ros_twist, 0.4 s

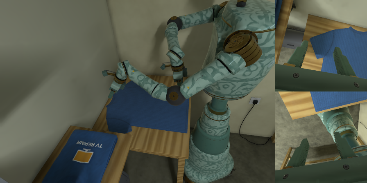R 252 131 396, -17 0 -98, 0 -100 0, 55. L 641 243 403, 53 0 -85, 0 -100 0, 55. Base. Camera 223 924 1042, 27 -72 -64, -96 -25 -12

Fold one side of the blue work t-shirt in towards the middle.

right_twist: {linear: {x: -0.001, y: 0.000, z: -0.093}, angular: {x: -0.01, y: 0.02, z: 0.00}}
right_gripper: {position: 0.055}
left_twist: {linear: {x: 0.000, y: 0.001, z: -0.094}, angular: {x: 0.00, y: 0.01, z: 0.00}}
left_gripper: {position: 0.055}
cmd_vel: {linear: {x: 0.000, y: 0.000}, angular: {z: 0.000}}
